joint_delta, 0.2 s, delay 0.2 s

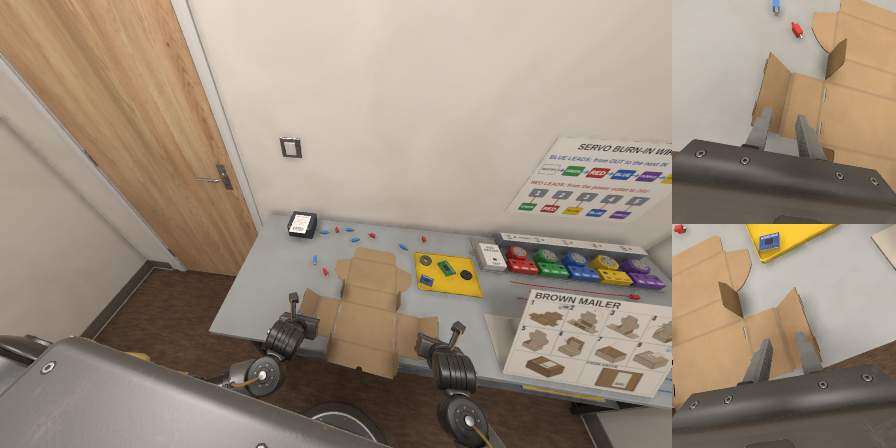R joints -7 19 -38 111 33 -62 16, 429 -201 893, 60 -1 -80, -9 -99 -6, 34. L joints -2 25 -58 113 53 -63 12, 396 190 891, 60 2 -80, 5 -100 1, 34. Torso joints 943. Base. Camera 129 21 1641, 68 18 -71, 26 -97 0

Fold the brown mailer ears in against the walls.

R423447374498723711337500 L380365461466664741302500 B500500500
